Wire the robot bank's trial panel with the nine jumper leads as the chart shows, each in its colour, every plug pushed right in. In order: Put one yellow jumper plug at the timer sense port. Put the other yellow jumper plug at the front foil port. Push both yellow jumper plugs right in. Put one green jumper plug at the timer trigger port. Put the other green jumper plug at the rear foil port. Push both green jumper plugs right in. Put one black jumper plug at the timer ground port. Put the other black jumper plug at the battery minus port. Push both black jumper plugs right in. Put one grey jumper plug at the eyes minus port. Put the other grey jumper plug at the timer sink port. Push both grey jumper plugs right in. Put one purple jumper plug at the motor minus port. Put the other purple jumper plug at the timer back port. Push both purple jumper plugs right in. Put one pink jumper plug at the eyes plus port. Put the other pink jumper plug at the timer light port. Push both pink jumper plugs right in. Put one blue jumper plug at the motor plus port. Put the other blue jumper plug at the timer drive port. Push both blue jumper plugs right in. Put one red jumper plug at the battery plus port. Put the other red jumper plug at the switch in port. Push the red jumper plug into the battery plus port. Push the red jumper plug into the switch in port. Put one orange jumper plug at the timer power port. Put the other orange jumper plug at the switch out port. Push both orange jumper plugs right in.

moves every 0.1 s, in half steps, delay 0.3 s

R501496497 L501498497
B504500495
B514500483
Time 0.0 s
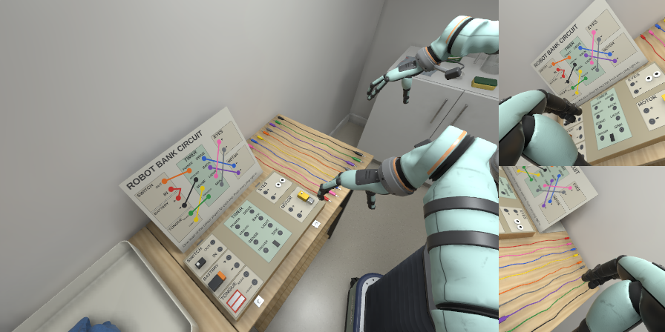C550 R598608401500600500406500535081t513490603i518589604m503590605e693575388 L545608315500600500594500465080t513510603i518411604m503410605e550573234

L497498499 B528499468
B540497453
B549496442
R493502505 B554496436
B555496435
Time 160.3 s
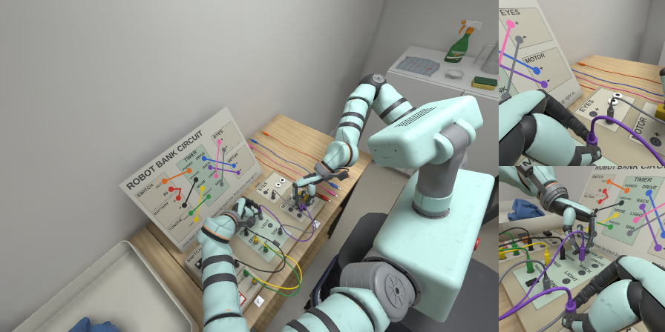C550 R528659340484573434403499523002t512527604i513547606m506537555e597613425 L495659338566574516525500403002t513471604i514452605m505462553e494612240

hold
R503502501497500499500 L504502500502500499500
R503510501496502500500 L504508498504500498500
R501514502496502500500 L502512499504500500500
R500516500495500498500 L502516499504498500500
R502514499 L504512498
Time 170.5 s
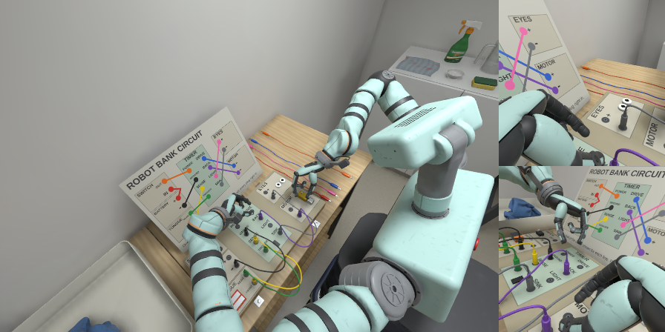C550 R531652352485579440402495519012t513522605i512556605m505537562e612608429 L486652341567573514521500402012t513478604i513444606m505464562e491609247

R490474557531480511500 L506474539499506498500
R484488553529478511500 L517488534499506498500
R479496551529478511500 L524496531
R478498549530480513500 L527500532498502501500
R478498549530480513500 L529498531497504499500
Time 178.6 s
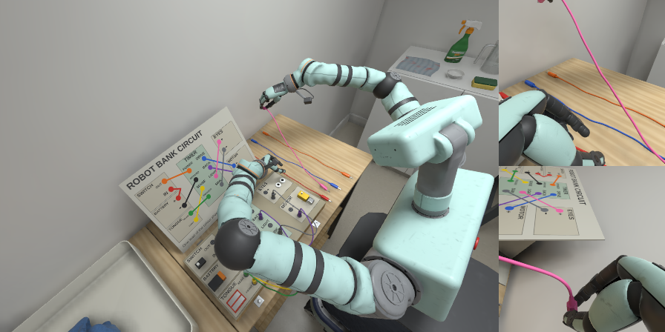C550 R505628433457588521411463471002t512530604i513550606m505537555e615617433 L517663383573568508521490403012t513478604i513444606m505464562e489602289

R534436492472520501500
R537442486472520501500
R538446481473520503500e525470491
R540448481473520503500t502506499i501494498
R543454474472520501500t501505499i500495498
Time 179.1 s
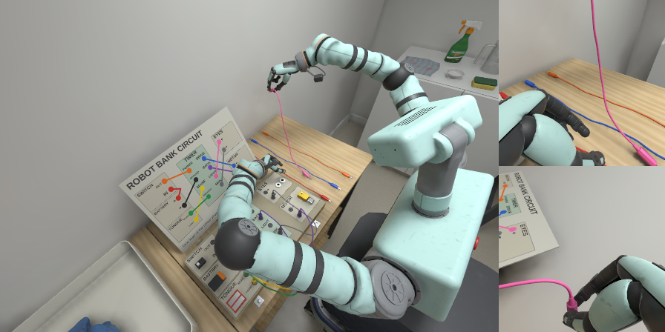C550 R513610432458591505409458501002t512530604i513550606m505537555e620609432 L517663383573568508521490403012t513478604i513444606m505464562e489602289

R544464470474518500500t502507498i501494498
R544472466479514503500t501506498
R546478460481512502500t501507498i501493498
R546482460483512501500t500506498i500495498
R541484465485512500500t501507498i501493498m500500499
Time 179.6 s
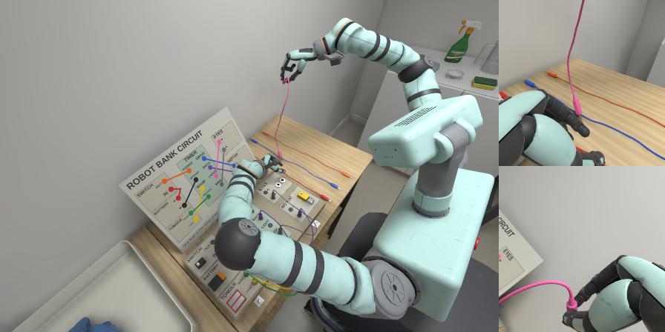C550 R526598424455589489414459530001t513530604i514550605m505537555e632601429 L517663383573568508521490403012t513478604i513444606m505464562e489602289

R531488471488508499500t501508497i501492497
R520492480491504500500t501507498i501493498
R509494490496502500500t501505498i501495498
R503496497t501505499i501495499
Rm500500501
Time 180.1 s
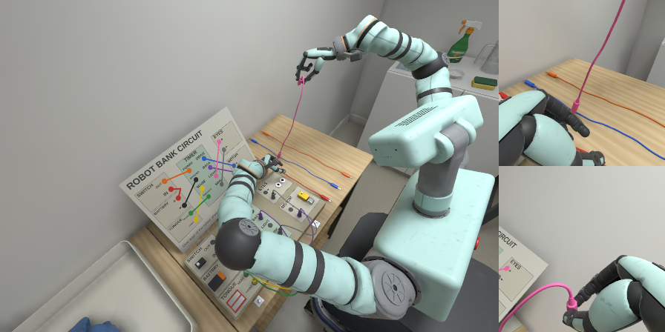C550 R535595416453587483417463542001t513530604i513550605m505537554e639600428 L518663383573568508521490403012t513478604i513444606m505464562e489602289

hold
hold
hold
hold
hold
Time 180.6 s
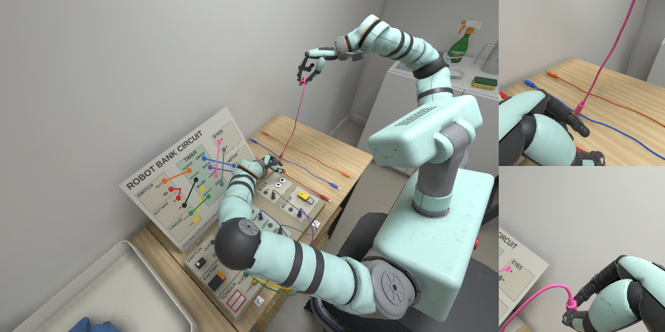C550 R535595416453586482417464543002t513529605i513550605m505537555e640599428 L517663383573568508521490403012t513478604i513444606m505464562e489602289

L493494499
L485490500
L474486505
L464482507
L458478508
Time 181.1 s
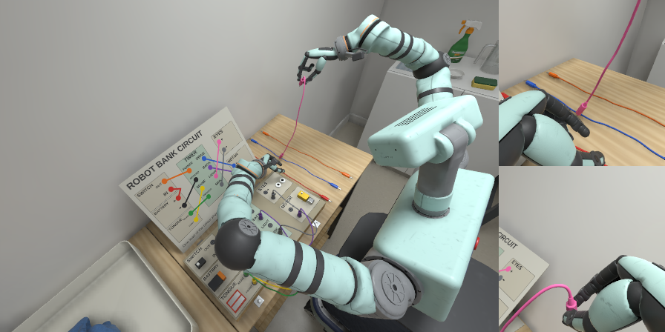C550 R535595416453586482417464543002t513529605i513550605m505537555e640599428 L516662384573568508520490403012t513478604i513444606m505464562e489602289

L459478507
L470484507
L482490504
L491494500
L499496498
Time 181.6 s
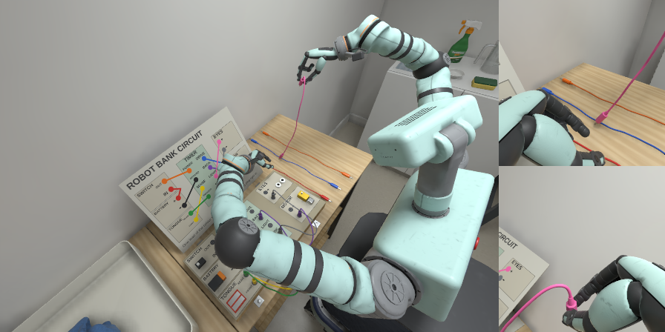C550 R535595416453586482417464543002t513529605i513550605m505537555e640599428 L505658386573568508520490403012t513478604i513444606m505464562e489603291

hold
hold
L505500507504502505500
L511506515507504512500
L518514527511506519500
L526518539516510526500
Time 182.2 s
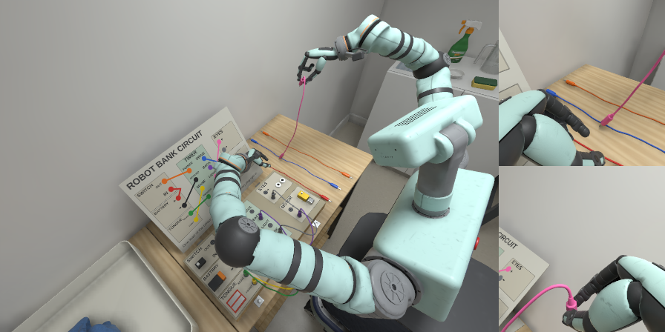C550 R535595416453586482417464543002t513529605i513550606m505537555e640599428 L504658387572569509520491402012t513478604i513444606m505464562e489603291

L528520544517512530500
L529522546518512531500
L529522546518512531500
L530522544517510530500
L529520536515508524500
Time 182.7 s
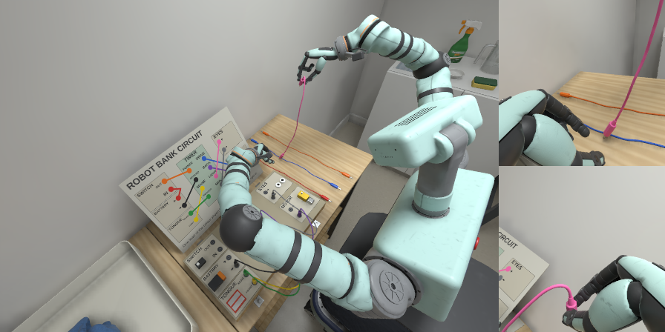C550 R535595416453586482417464543002t513529605i513550606m505537555e640599428 L509663397557581512512506401012t513478604i513444606m505464562e490604298

L526518526512506519500
L525516513
L524514505503500503500
L518510501
L511504500
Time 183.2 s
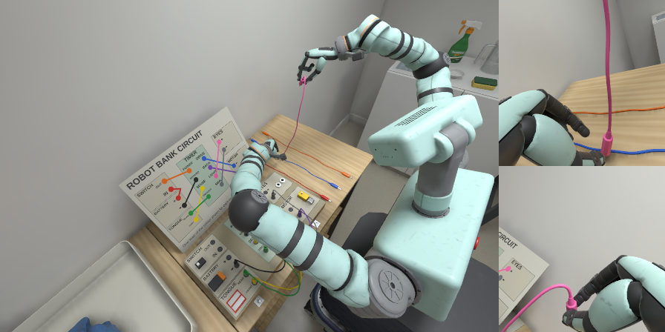C550 R535595416453586482417464543002t513529605i513550606m505537555e640599428 L516670408539590519500521402012t513478604i513444606m505464562e493606308

L505500498
hold
hold
hold
hold
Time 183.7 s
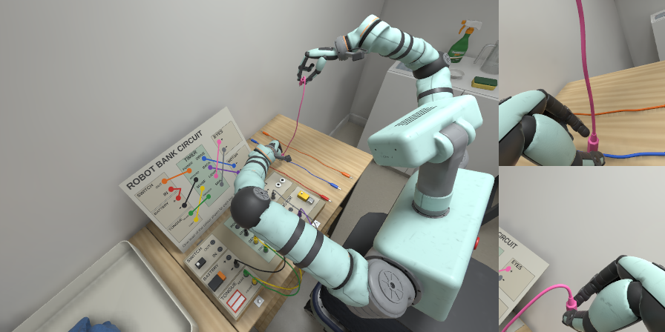C550 R535595416453586482417464543002t513529605i513550606m505537555e640599428 L520673408539590520500522402012t513478604i513444606m505464562e494607311

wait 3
L500498496
L502498495t500497500i500504500
Lt500495500i501506500
Li501507500
Lt500496500i501507500
Lt500496500i501507500
Lt499496500
Lt500496499i501506498
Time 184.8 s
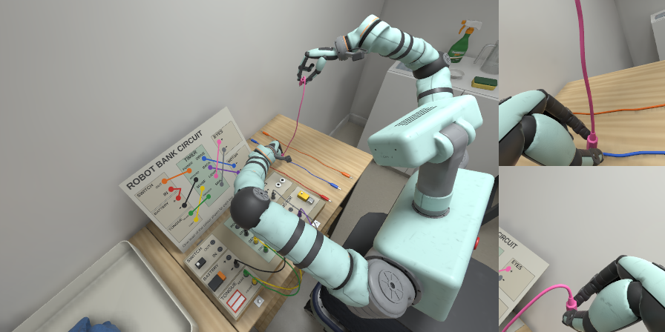C550 R535595416453586482417464543002t513529605i513550606m505537555e640599428 L520673408539590520500522402005t513474604i513449606m505464562e494607310

Lt501492497i501510496m500500498
Lt502488495i502513494m500500497
Li502511495
Lt501486496i502512495m500500497
Lt501489497i501511496
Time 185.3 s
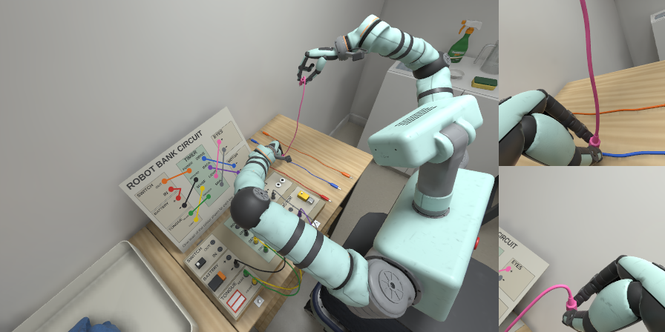C550 R535595416453586482417464543002t513529605i513550606m505537555e640599428 L520673408539590520500522402002t513473605i514453606m505464562e494607310

Lt501493499i500507498m500500497
Lt501494499i501507498
Lt501495499i501505498
Lt500498499i500502499m500500501
Lt500500499i500499500
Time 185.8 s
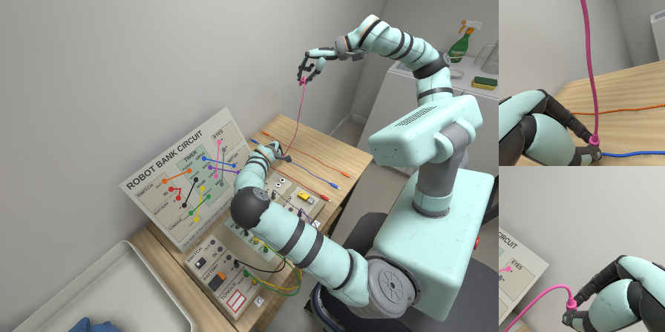C550 R535595416453586482417464543002t513529605i513550606m505537555e640599428 L520673408539590520500522402001t513472604i513453606m505463557e494607311

Lt500501500i500499500
Lt500501500i500499500
Lt500502500i500498500
Lt500505500i499494500m500500501
Li499493500m500500502
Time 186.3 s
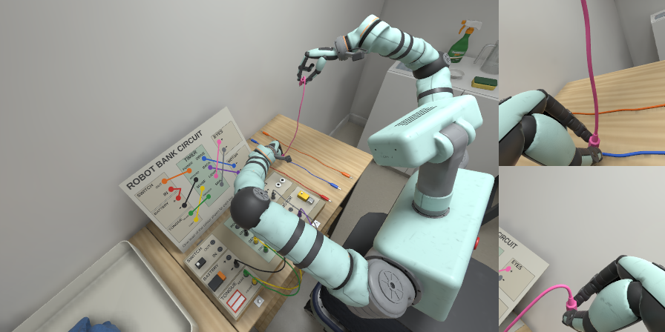C550 R535595416453586482417464543002t513529605i513550606m505537555e640599428 L520673408539590520500522402003t513474604i513451606m505463557e494607311

Lt500502500i499495500m500501503
Lt500499500
Lm500500502
hold
Lm500499501
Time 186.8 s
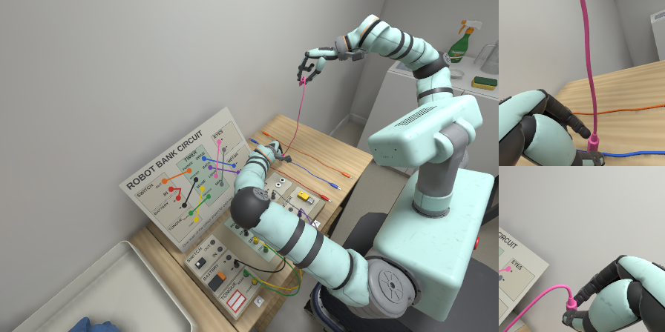C550 R535595416453586482417464543002t513529605i513550606m505537555e640599428 L520673408539590520500522402011t513478604i513445606m505464560e494607311

Lm500500501
Lm500500501
L501498497
L501500497
L504500498
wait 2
L501498497t500498500i500504499
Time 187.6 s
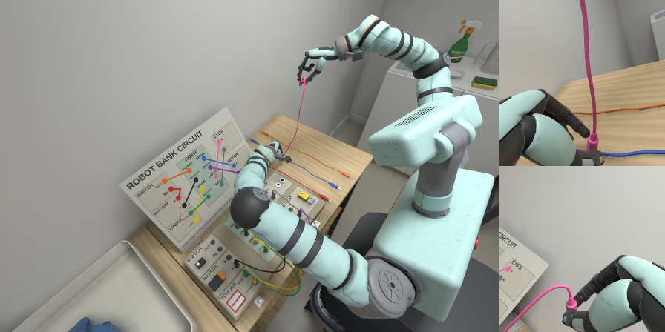C550 R535595416453586482417464543002t513529605i513550606m505537555e640599428 L520673408539590520500522402010t513477604i512444606m505464562e494607311

Lt500495500i501507500
hold
Lt500495500i501506500
Lt500496500i501507500
Lt500498499i500505498
Lt500493497i501509496m500500498
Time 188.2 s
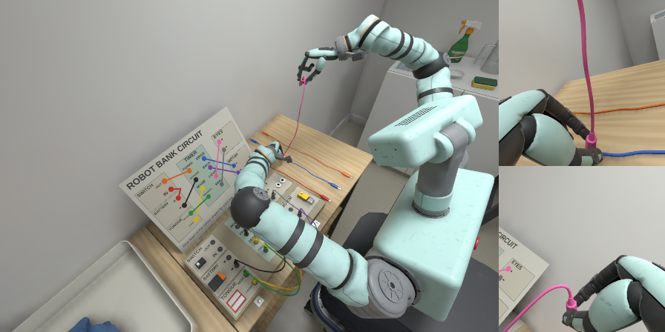C550 R535595416453586482417464543002t513529605i513550606m505537555e640599428 L520673408539590520500522402003t513473605i513450606m505464562e494607311

Lt501488496i502512495m500500497
Lt502487496
Lt502487496m500500497
hold
Lm500500497
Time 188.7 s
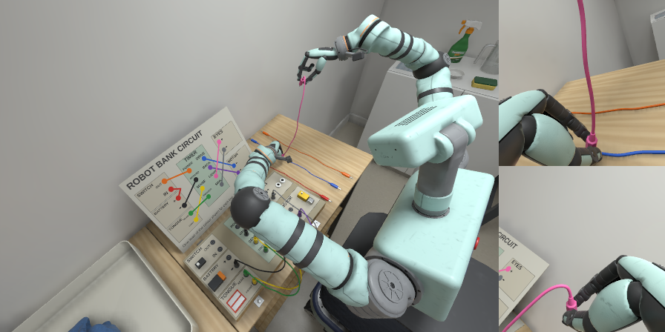C550 R535595416453586482417464543002t513529605i513550606m505537555e640599428 L520673408539590520500522402002t512473604i513453605m505463561e494607311

hold
L501496497
R499498492 L500488496m500500498
R494498485497498499500 L497478493499500498500
R486502478495496498500 L493462488498500496500
R478506470494494496500 L490448482498498495500m500500498
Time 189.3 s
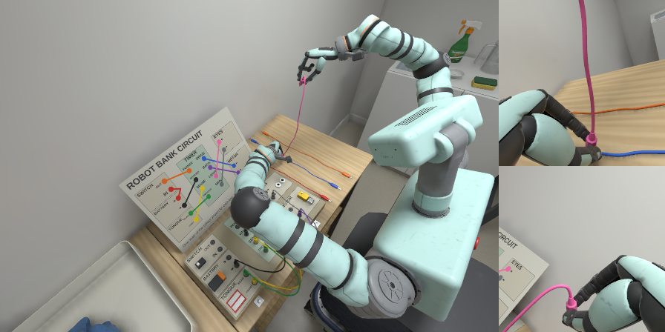C550 R535595416453586482417464543002t513529605i513550606m505537555e640599428 L520673408539590520500522402001t513472604i513453606m505463556e494607311

R474512466491492495500 L487438471497500493500
R473518464489492496500e469496498 L483432457496502491500
R471526464489490494500 L478432444495504489500m500499499
R472530466489488494500t499505498 L475436432494508487500
R470536467487488495500 L472440427494510485500
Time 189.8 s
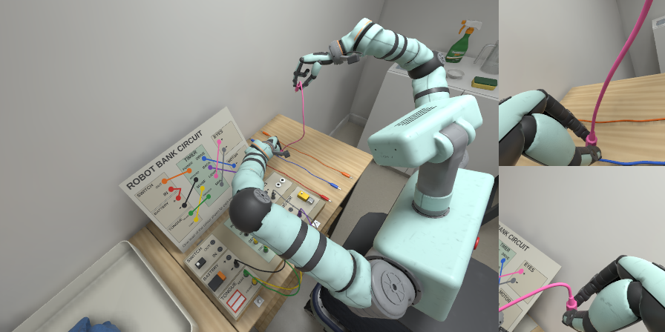C550 R530597409457587474414469541002t513529605i513550606m505537555e634598427 L517661403543588518502519402001t513472604i513453606m506463554e494600302

R471538469486488493500 L472444427492510486500
R471542463486490493500 L467454429492508486500
R467546455487490495500 L460464434492504486500
R464550448489490494500 L451478438493500488500
R464554442489490494500t502505499 L444488442493496488500
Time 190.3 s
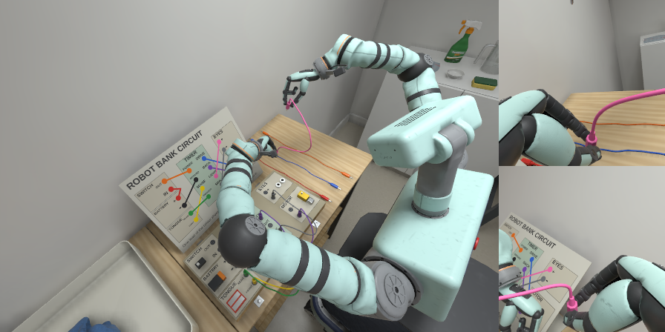C550 R522608400466585459408480534002t512530604i513550606m505537555e625601429 L510645385554583510497514401002t513472604i513452606m506462553e491597284

R463558440487488495500 L443494444493494488500
R463556440487488495500e445518494 L445496443493494488500
R467552445489490494500e446518491 L454498439493492490500
R473546448491492495500t501507498i501494498 L469498433494492492500
R480540459490492498500t500505498i500495498 L489500424494492492500
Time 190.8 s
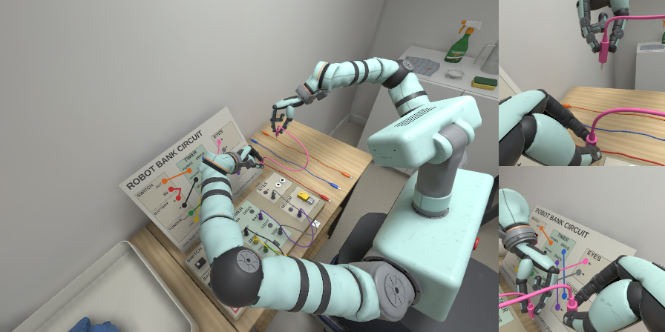C550 R513621386475582448405488527002t513529604i514550606m505537555e614605429 L498641370563577507501509400002t513472604i513452606m506462553e489599274

R486532469490494498500 L505500417494490492500
R491528475492494497500 L521502412495490493500
R495526478494494496500t501505499 L527504407495490493500
R496526480494494496500 L528506409495490493500
R494528481495496498500 L528512418496490495500
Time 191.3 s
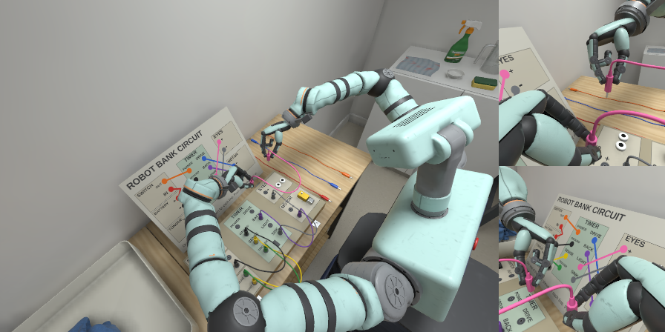C550 R505635372484577438402495520002t512529604i513550605m505537555e602611427 L491641348569571510511503401002t513472604i513452606m506462553e492604251

R495536485495496498500 L522524436496488495500
R496542486 L517536453497488497500
R498546490 L514546477497488499500
R499548492498500501500 L511550495497490499500
R499544492 L512542508500492500500
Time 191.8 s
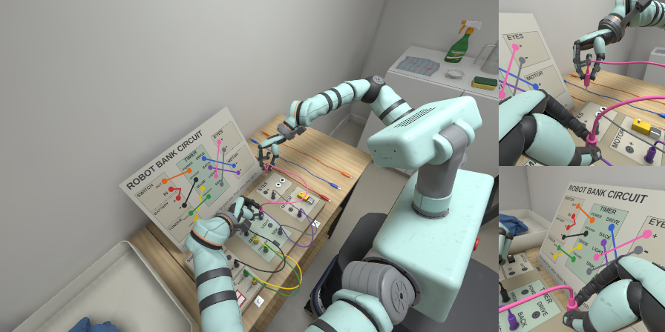C550 R503643367489574434401499515002t513529604i513550605m505537555e598616427 L497645328571568516522499402002t513472604i513452606m506462553e498616231

R499536492500500500500 L515530515500494500500
R499524494 L519516518
R502516495 L519506518
R503508497 L515498515
R501504497 L511496510
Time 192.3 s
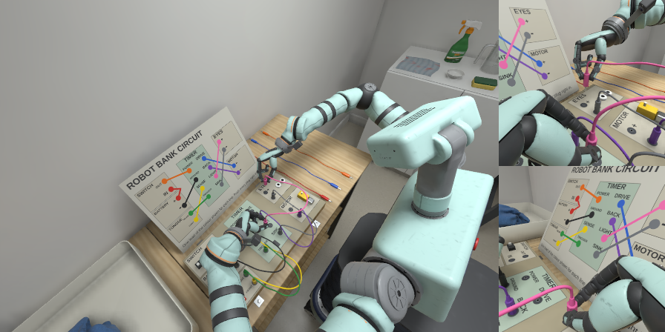C550 R502657365490573433401499515002t513529604i513550605m505537555e594623427 L500658328571568522531498405002t513472604i513452606m506462553e500619228

Lt501488496i502513495
L504496500
hold
hold
hold
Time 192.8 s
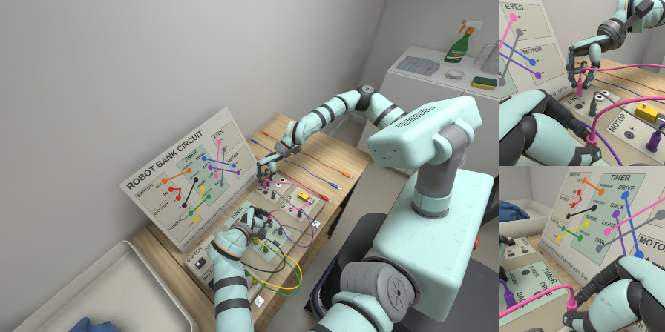C550 R501659364490573433401499515002t513529604i513550605m505537555e594624426 L502659331570568521531498405002t513472604i513452606m506462553e499618229

hold
hold
R505496502 L505496502
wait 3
R502502499 L502504499
R502508499502500499500 L503510501502498499500
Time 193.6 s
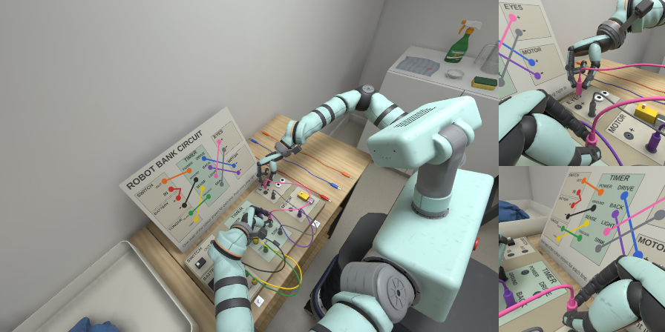C550 R502659364490573433401499515002t513529604i513550605m505537555e594624427 L503659331570568521531498405002t512472604i513453606m506462553e499618230

R504512498501500497500 L504514500
R504514500501500497500 L504516500501498497500
R503514501 L504514500
R502510499 L504510498
R504506498 L504504498
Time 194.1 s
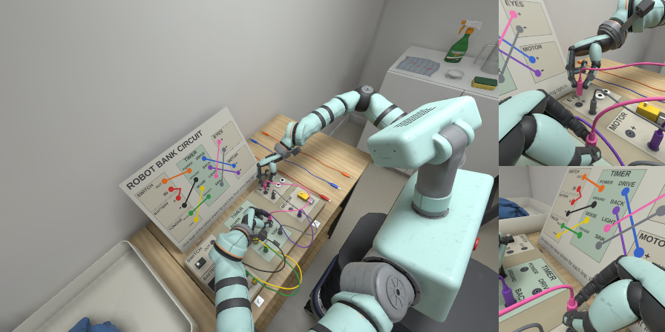C550 R502662364491574433401501515002t513529604i513550605m505537555e594625427 L503662331571567523532499405002t512472604i513453606m506462553e498618230

R504504498 L504502500
hold
L502498499
hold
hold
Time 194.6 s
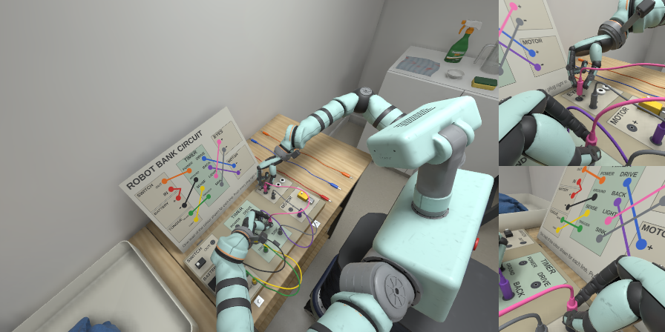C550 R501664364491574434401501515002t513529604i513550605m505537555e593626427 L503665331571566523532499405002t513472604i513453606m506462553e498618231

hold
hold
hold
R504502500t501508498i501494499 L504502500501500502500t502486495i503515494
R504506500t501509497i501493498m500500499 L504506500t502481493i504520491
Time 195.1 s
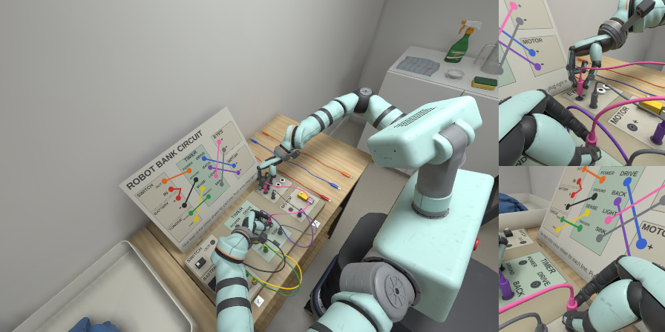C550 R501664364491574434401501515002t513529604i513550605m505537555e593626427 L503665331571566523532499405002t513472604i513453606m506462553e498618231

R502508499t500510497i501491497 L502506499
R502506499t500512496i502488496m500501498 L502504499
R502504499t500513495i502487495
Rt501515494i503485494
Rt501517493i503483493
